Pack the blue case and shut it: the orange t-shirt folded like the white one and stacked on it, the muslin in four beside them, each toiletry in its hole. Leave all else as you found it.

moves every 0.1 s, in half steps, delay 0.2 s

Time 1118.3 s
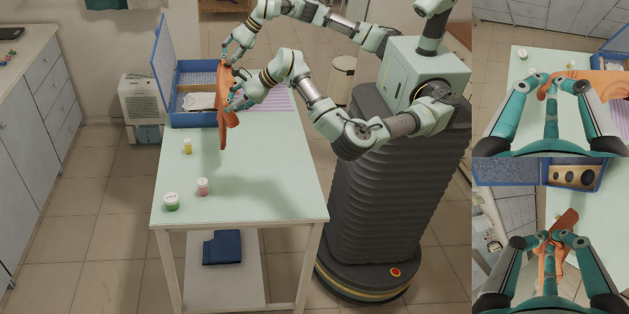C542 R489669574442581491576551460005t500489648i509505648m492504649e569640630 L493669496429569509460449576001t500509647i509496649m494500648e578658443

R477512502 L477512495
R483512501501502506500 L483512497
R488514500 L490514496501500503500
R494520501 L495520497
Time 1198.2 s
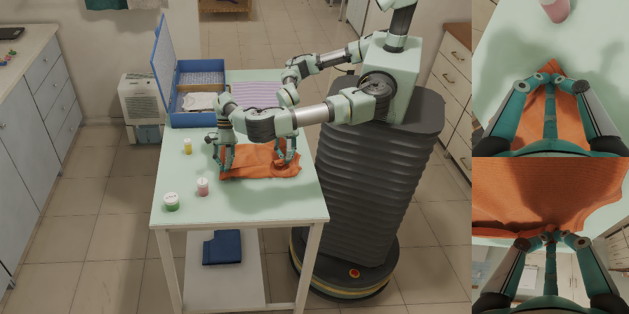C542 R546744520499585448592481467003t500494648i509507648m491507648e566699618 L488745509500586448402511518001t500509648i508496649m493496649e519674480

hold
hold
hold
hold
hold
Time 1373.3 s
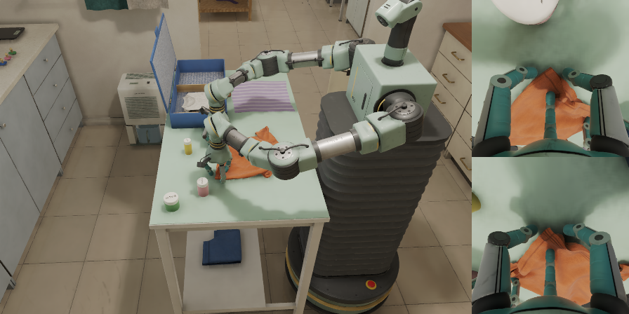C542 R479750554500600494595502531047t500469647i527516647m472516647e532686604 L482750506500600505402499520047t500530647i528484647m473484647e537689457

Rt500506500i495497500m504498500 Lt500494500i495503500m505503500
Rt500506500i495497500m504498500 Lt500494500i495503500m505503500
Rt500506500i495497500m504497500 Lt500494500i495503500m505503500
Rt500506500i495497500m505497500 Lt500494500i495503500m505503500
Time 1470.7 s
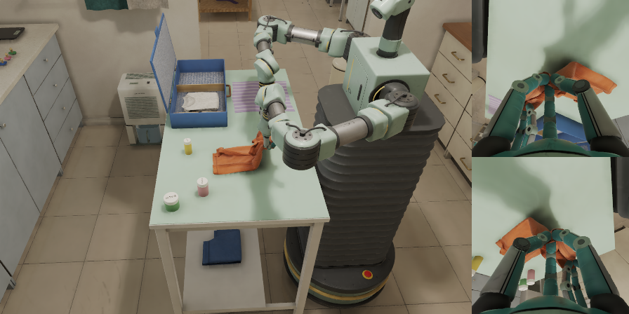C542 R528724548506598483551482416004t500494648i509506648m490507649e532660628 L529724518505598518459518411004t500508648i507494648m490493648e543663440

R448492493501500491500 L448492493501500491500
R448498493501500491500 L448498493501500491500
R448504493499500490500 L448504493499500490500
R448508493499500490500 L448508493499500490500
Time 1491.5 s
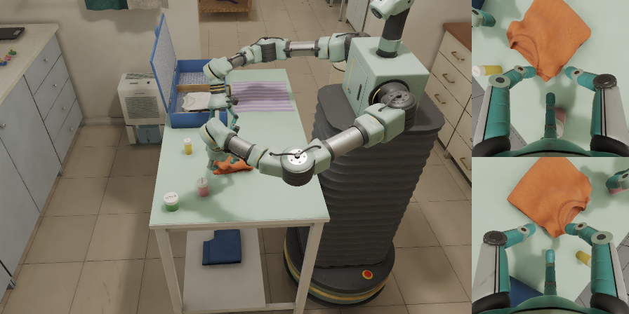C542 R484732550512589455406495466055t500465646i531517647m469518647e531680623 L485733506507589546597505476055t500535647i530483647m469483646e543682444

R502496489510464518500 L500496507487536518500
R501498491510464518500 L500496507488536516500
R503498492510466518500 L501498506488534516500
R503498492508466517500 L500500507490532515500
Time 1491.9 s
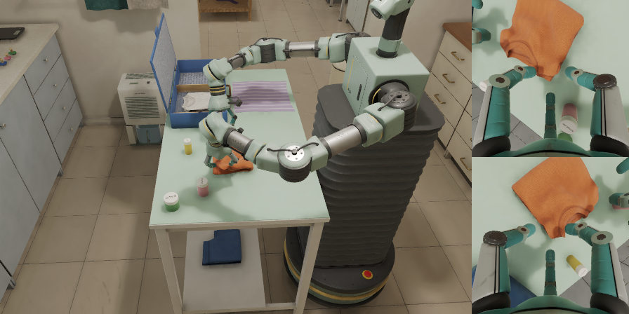C542 R484733549511592463417488446055t500465646i531517647m469518647e530679619 L485733507507592538588512455055t500535647i530483647m469483646e541681447

R503498492508468517500 L500500507490532515500
R503500492509470515500 L500498507490530515500
R501500491508472514500 L500498507489528514500
R503500492508474514500 L500498507490526513500
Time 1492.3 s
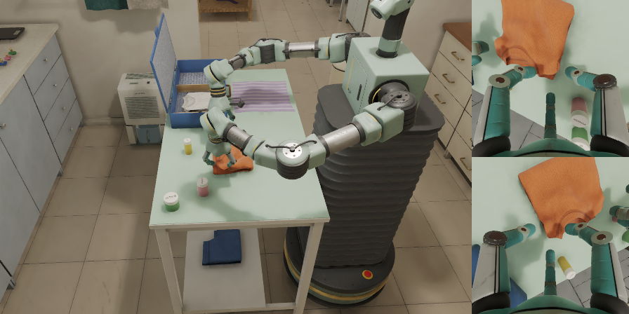C542 R484733548508595470430484430055t500465646i531517647m469518647e529679616 L485733508505595531577516438055t500535647i530483647m469483646e540681450

R503498492506474513500 L500500507491526511500
R503498492506476513500 L503500507493524512500
R501498494507478511500 L503498507493524512500
R501498494505480510500 L501498506494522510500
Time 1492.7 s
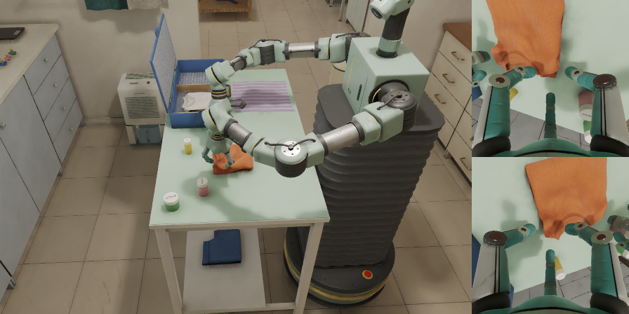C542 R484733547505597475443482420055t500465646i531517647m469518647e529679614 L484734509502597525565518426055t500535647i530483647m469483646e539681452

R501498494505480510500 L500498504495518508500
L500498504496512507500
hold
hold
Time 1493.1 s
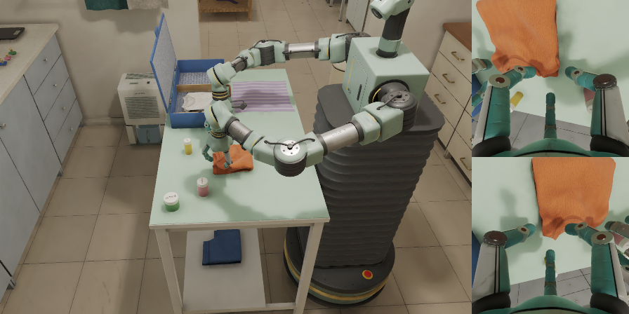C542 R483733546502598478455482413055t500465646i531517647m469518647e528679612 L484734510500598522554518418055t500535647i530483647m469483646e539681453

R504498500
hold
hold
R502504501 L503504499
R500510500 L502510501
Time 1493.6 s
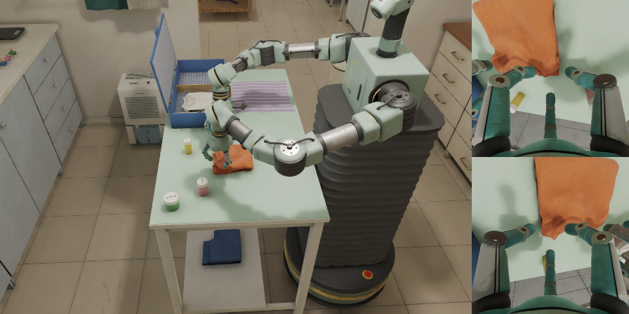C542 R483734545501598479458482411055t500465646i531517647m469518647e528679612 L484734510498598521552518416055t500535647i530483647m469483646e539681453

R500520500 L501520503
R501524498 L500524504
R500530500 L499528506
R499530497 L500532507
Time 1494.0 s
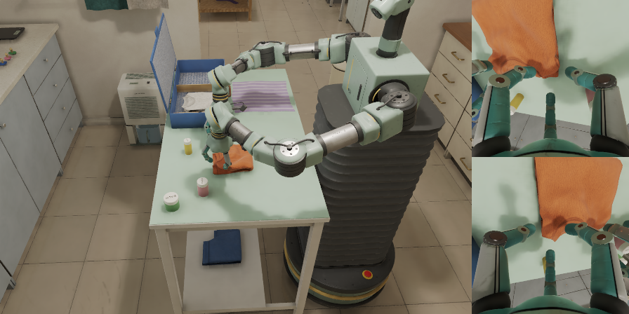C542 R483736545501598479458482411055t500465646i531517647m469518647e528680612 L483736510499598521552518416055t500535647i530483647m469483646e539682453

R501532498 L501534506
R501532498 L501532506
R502530497 L502530504
R502528497 L502528504
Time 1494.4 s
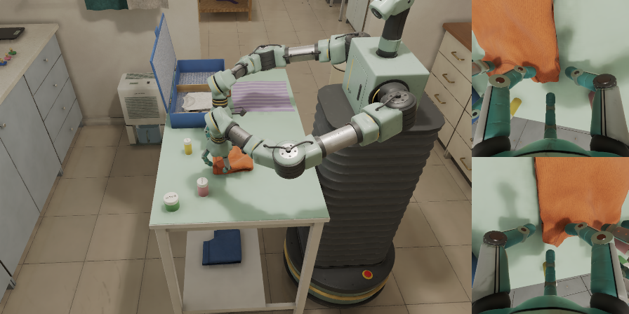C542 R483741545501598479458482411055t500465646i531517647m469518647e529683611 L483742511499598521552518416055t500535647i530483647m469483646e539686455

R504526498 L502526504
R504522498 L502520504
R504516498 L502516504
R504512498 L503512502
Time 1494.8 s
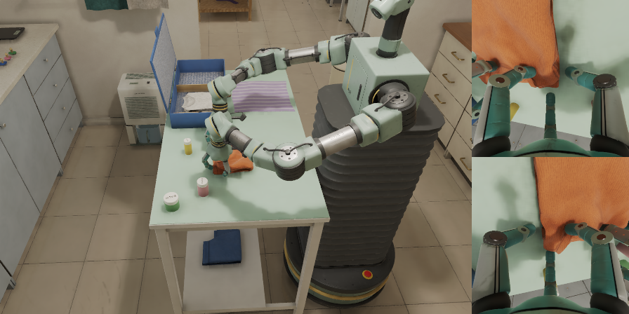C542 R483746545501598479458482411055t500465646i531517647m469518647e529687610 L483747512499598521552518416055t500535647i530483647m469483646e540689456

hold
R504502500
hold
Ri500501500
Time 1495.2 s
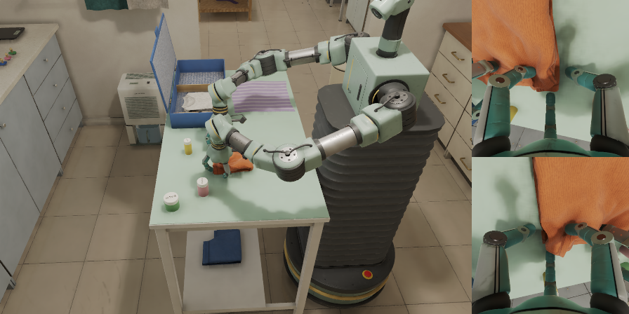C542 R483749544501598479458482411055t500465646i530517646m469518647e530688609 L483749512499598521552518416055t500535647i530483647m469483646e540690456

hold
Ri501501500
hold
Rt500503500i497498500m504498499 Lt500496500i496502500m504502500
R504500500502500501500t500504500i496497500m505497499 L503500502499500502500t500495500i495503500
R506502501504500505500t500504500m504497500 L503502502496500502500t500495500i495503500m504502500
R507504500506500506500t500504500i496497500m504498500 L505504503495500504500t500495500i495503500m504502500
R506506501506500506500t500504500i496497500m504498500 L505502503494500506500t500495500i495503500m504502500
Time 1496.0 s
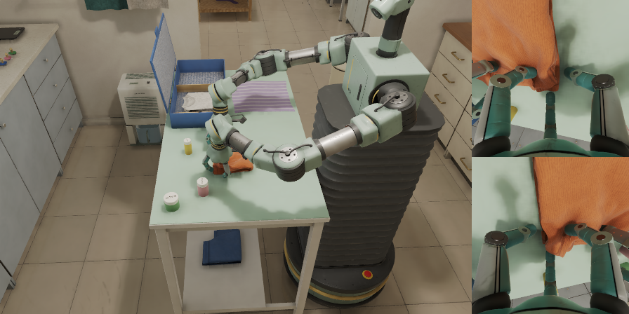C542 R483749544501598479458482411050t500467646i529517646m472516646e530688609 L483749512498598521552519416049t500532647i528484647m472484646e540690457

R506504501504500505500t500504500i496497500m504498500 L503502502t500495500i495503500m504502500
R504504500t500504500i496497500m504498500 L503502499t500495500i495503499m504502500
R504502500t500504500i496497500m504498500 L503502499t500495500i494503499m504502500
Rt500504500i496496500m504498500 Lt500495500i494503499m504502500
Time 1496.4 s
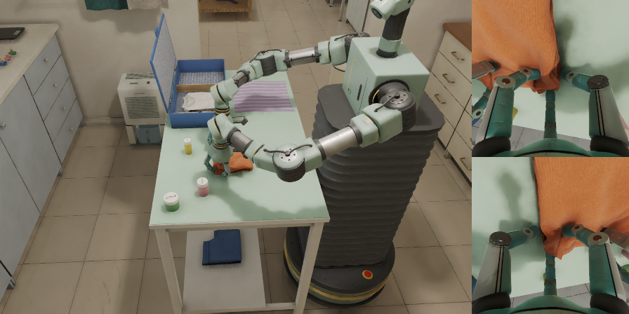C542 R484750544498598482458483411041t500472646i525515647m476514646e530689609 L483750512496598518551518416038t500526647i523487647m476486646e540691457

R503504502t500504501i496496500m504498501 L502502501t500495500m504502500
R503504502t500504500i496496499m504498500 Lt500495500i495504500m504503500
Rt500505500i499498499m504497500 L502504501t500495500m504503500
R503504502t500505500m505497500 Lt500495500i499501500m504503500
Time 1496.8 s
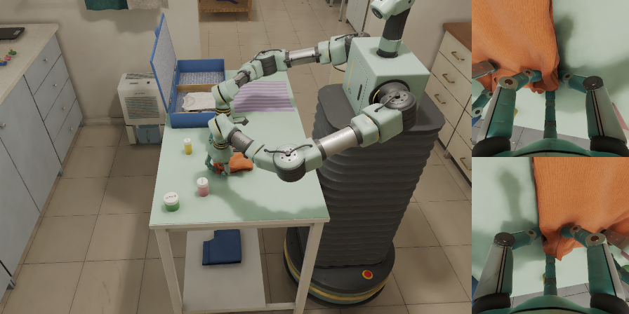C542 R484750544498598482458483411032t500477646i523515647m481511647e530689610 L483750512496598518551518416028t500520647i519488647m480488647e540691457

Rt500505500i500498500 Lt500495500i500501499m505502500
Rt500505500i501498500m505497500 L501504498497500501500t500494500m505502500
Rt500505500m505497500 Lt500494500m505503500
Rt500505500m505497499 Lt500494500m505503500
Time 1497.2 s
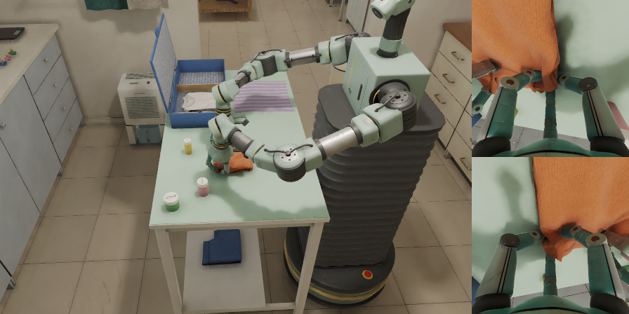C542 R484750544497598482458483411025t500483647i522515646m485509647e530689610 L483750513496598518551518416020t500514647i519488647m484491647e540691457

Rt500505500i501498500m506497499 Lt500494500i499501500m505503500
Rt500506499m505497499 Lt500493499m506504499
Rt500506499i501498500m505497499 Lt500493499m506504499
Rt500506499i502498500m505496499 Lt500496499m507505499
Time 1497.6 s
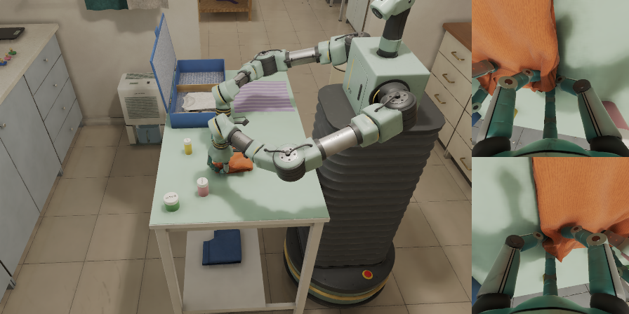C542 R484750544497598482458483411018t500488647i523516646m490506647e530689610 L483750512495598518551517416014t500508648i520488647m489493648e540691457

Rt500506499m506496499 Lt500498498m505504498
Rt500502499i502499501m504496499 Lt500492496i495504498m507506495
Rt500506497i497496499m507495496 Lt500489494i490506496m511508492
Rt500509495i492493497m511492492 Lt500487494i489507495m512509492
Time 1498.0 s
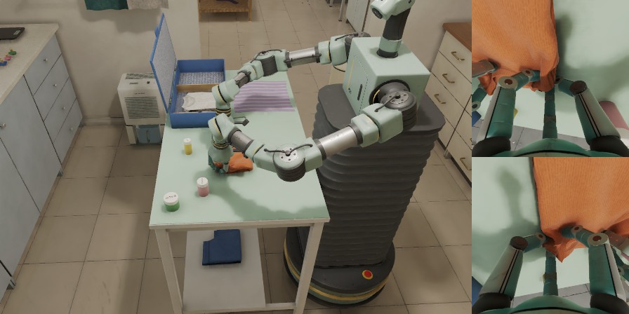C542 R484750544497598482458483411016t500491648i524516646m492506649e530689610 L483750512495598517551517416011t500507648i520488647m492494649e540691457

Rt500511495i490492497m513491492
Rm512491492
hold
hold
hold
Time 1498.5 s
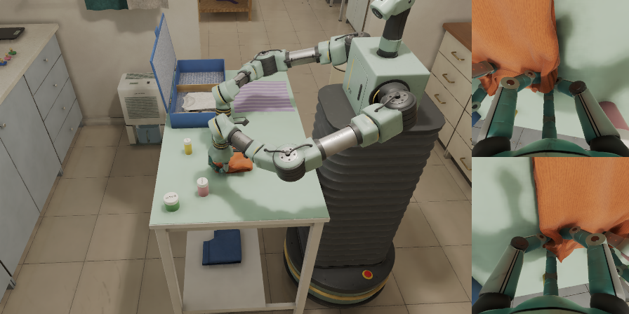C542 R484750544498598482458483411011t500493647i520514645m493507648e530689610 L483751512495598517551517416006t500504647i515490645m493492648e540691457

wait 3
R501500503 L503498499
R501496503 L503494499
R501490503 L503488499
R502484501m512490492 L503482499
R503476502 L504476500
R503470502 L504470500
R506466501m513490492 L507466500
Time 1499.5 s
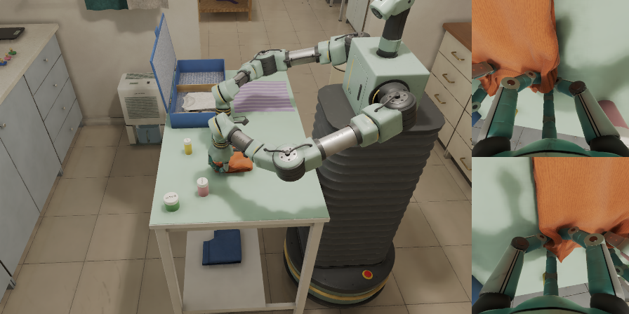C542 R484749544498598482458483411010t500493647i518512645m493507648e530688610 L483750512495598517551517416005t500504647i514491645m493492648e540690457

R506464501t500510495 L510464499
R507462500 L512462500
R504462500 L512462500
R504466500 L511466502
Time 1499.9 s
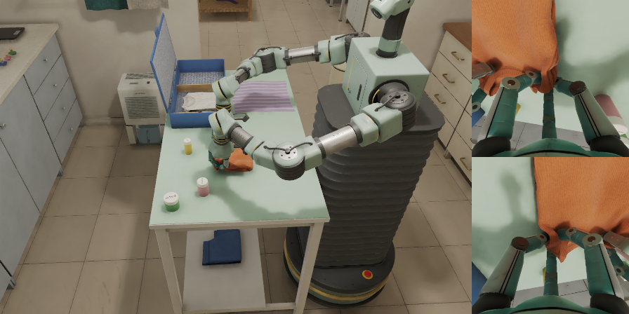C542 R485745544497598482458483411008t500493647i516510644m493507648e529685611 L484745512495598517551517416005t500504647i514491645m494492648e540688455

R504470500 L511472502
L506480501
L504488500
hold
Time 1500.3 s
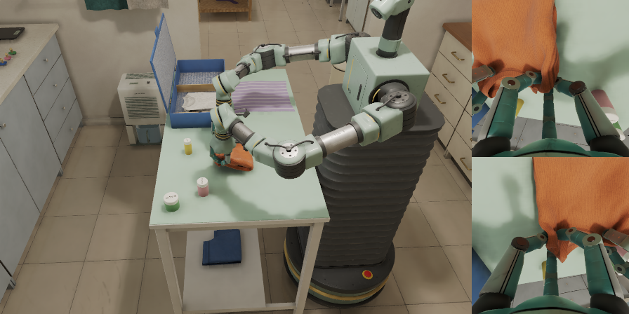C542 R485740544497598482458483411007t500494647i516510644m493507648e529682611 L485740512495598517551517416005t500504647i514491645m494492648e539684454

hold
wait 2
R506490501499500502500 L507492500502500501500
R510484504498500503500 L509486501502500504500
R512478503496500507500 L513478501503500507500
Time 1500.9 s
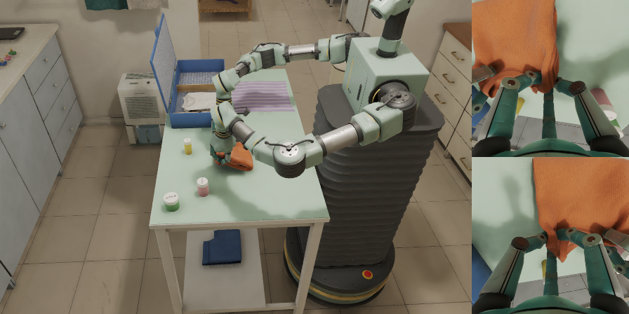C542 R485739544498598482458483411007t500494647i516510644m493507648e528681611 L485739513495598517551517416005t500504647i514491645m494492648e539684454

R515474502496500507500 L516474501504500509500
R518472502495498508500 L519470500504500509500
R520468503495500508500 L521470501504502509500
R521468504494500510500 L522468499505502510500
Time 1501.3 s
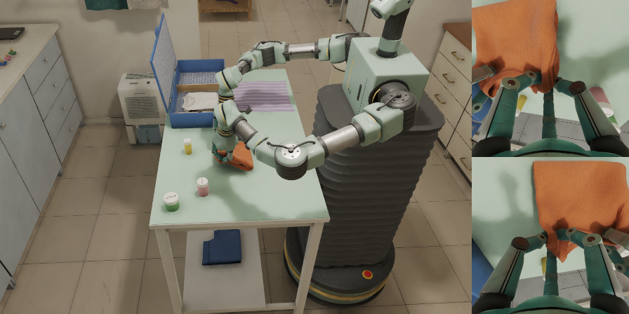C542 R487736544494598481459480411007t500494647i516510644m493507648e529681614 L487736513492598519550520416005t500504647i514491645m494492648e540683451

R524466503494500510500 L523466500505502510500
R524466503493498512500 L525466501504500512500
R524466503494498513500 L525466501504500512500
R524466503495498511500 L526466500504500512500
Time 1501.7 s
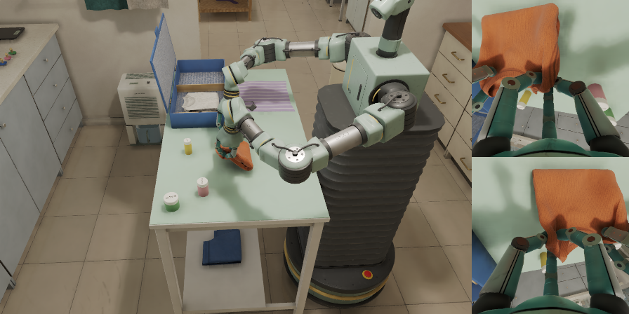C542 R490731545489597477460475412007t500494647i516510644m493507648e530679619 L490731513486597522549525416005t500504647i514491645m493492648e542682446

R524468503494500510500 L526468500505502510500t500490495
R523470505495500508500 L523470500505502510500
R521472504495500508500 L522474499504502509500e511504483
R520476503495498508500 L521478501505502508500
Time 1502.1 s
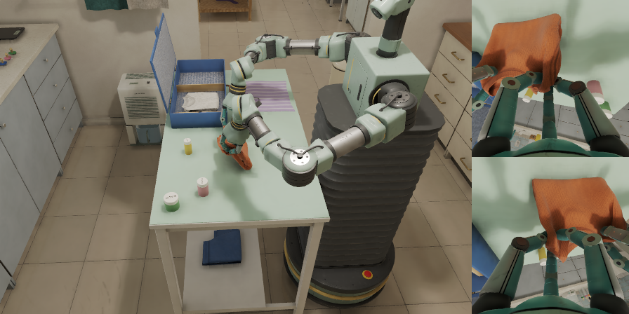C542 R493726545483595474463469412007t500494647i516510644m493507648e531677624 L494726513480595524546531417005t500504647i514491644m493492648e544680442

R515480502 L519482500503500507500
R511486502
R507490500499500502500 L507490500
hold
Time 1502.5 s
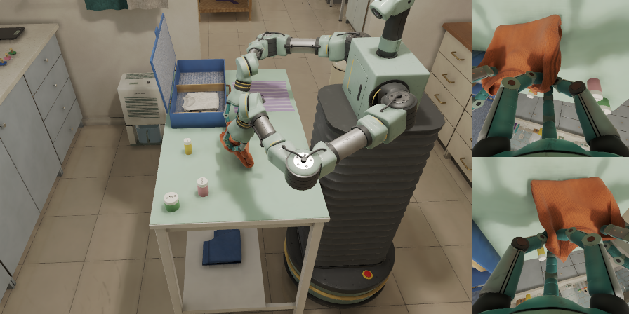C542 R496722545479594472465466413007t500494647i516510644m493507648e532676627 L497723513476593526544535417005t500504647i514491644m494492648e546680438

hold
hold
R503498502
hold
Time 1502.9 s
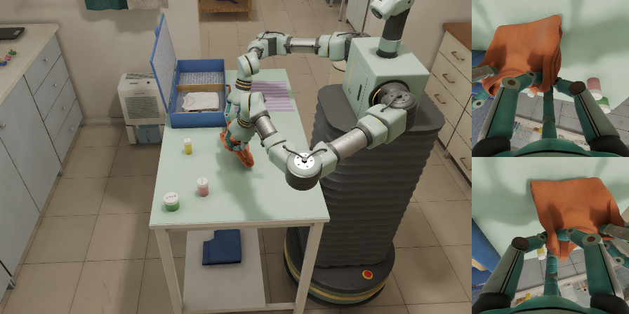C542 R496722545479593471465465413007t500494647i516510644m493507648e532676627 L497722513475593526544535418005t500504647i514491644m494492648e546680438

hold
hold
hold
hold
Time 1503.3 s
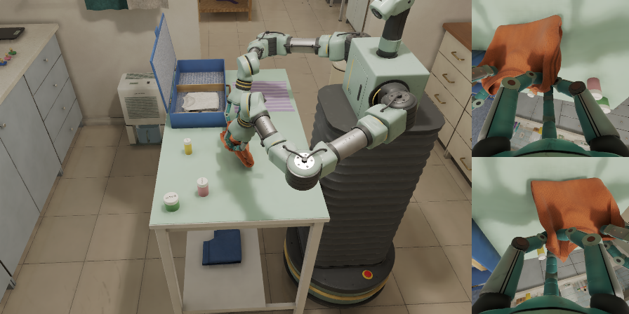C542 R496722545479593471465465413007t500494647i516510644m493507648e532676628 L497722513475593526544535418005t500504647i514491644m494492648e546680438

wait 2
R504490500499500502500 L504490500501500503500
R504482500500500504500 L506484501
R506474501499500506500 L507474500501500506500
R508470503497500508500 L509470501502502508500
R509466501496498510500 L509466501502502508500
R509460501496498510500 L509462501501502510500
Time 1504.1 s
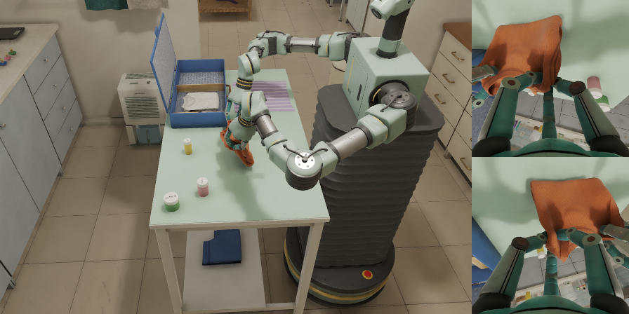C542 R496720545477593471465464413007t500494647i516510644m493507648e532675628 L497720513474593527544536418005t500504647i514491644m494492648e547679437

R509458501496498510500 L509458501501500510500
R506456501496500510500 L509456501503500511500
R506456501496500510500 L507454500504502509500
R504452500496498510500e501488506 L506454499504502509500
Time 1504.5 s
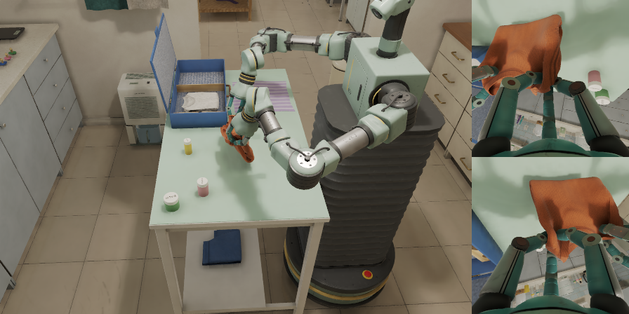C542 R497714545473591469468461414007t500494647i516510644m493507648e533672630 L498715513469591528541539418005t500504647i514491644m493492648e547677436

R504452500495498508500 L503452499504502509500
R502454501495498508500 L503454499502502508500
R502456501 L502456501502500508500
R501458503497500508500 L502458501502500508500
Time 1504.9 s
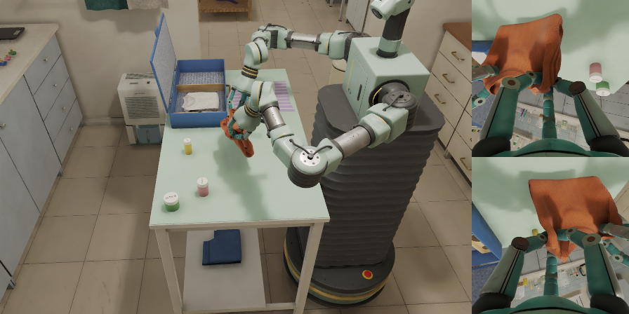C542 R498707545468589467471457414007t500494647i516510644m493507648e533669631 L498708513465589530538543418005t500504647i514491644m493492648e548673434

R502460501497500508500 L502460501502500508500
R502464501 L503464499503502507500
R500468500497498505500 L503468499501502506500
R500472500 L502472501
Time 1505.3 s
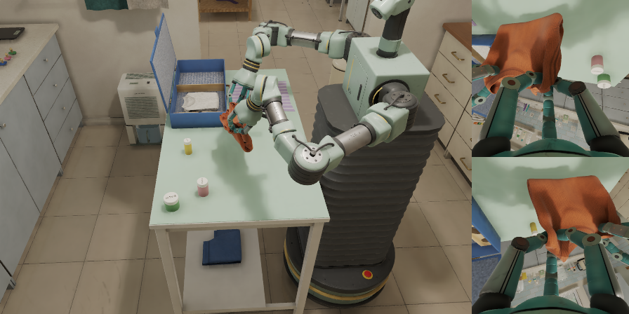C542 R497701545465587465473455415007t500494647i516510644m493507648e534666632 L498701513461587531536545419005t500504648i514491644m494492648e548670433

R500482500498498503500 L502480501501500503500
R502488501
hold
hold
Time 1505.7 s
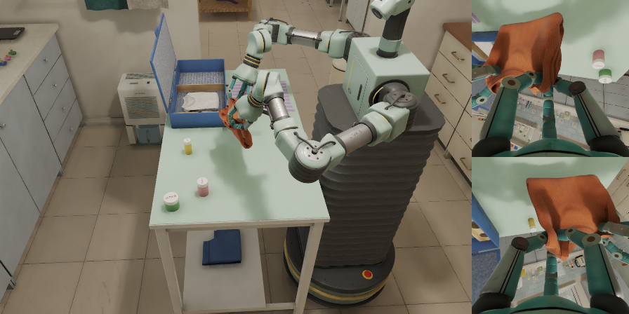C542 R497696545463585464475453416007t500494647i515510644m493507648e534664633 L498697513459585532534547419005t500504648i514491644m494492648e548667433

hold
hold
B500495500
B500487500
B500478500
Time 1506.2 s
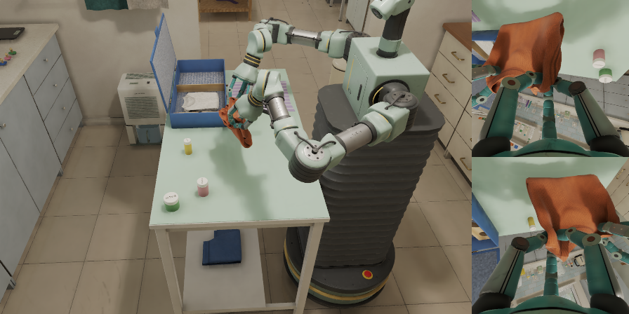C542 R497696545462585463475453416007t500494647i515510644m493507648e534664633 L498696513459585532534547419005t500504648i514491644m494492648e548667433

B500469500
B500460500
B500452500
B499446500
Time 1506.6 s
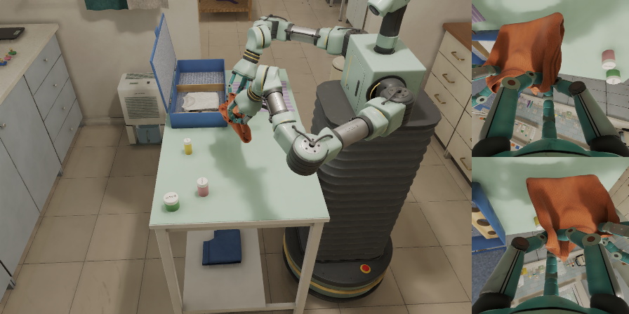C542 R496696555462585464475453415007t500494647i515510644m493507648e534664642 L498696523459585532534548419005t500504648i514491644m494492648e548667441

L502498501 B499440500
B500436500
B500433500
B499431500
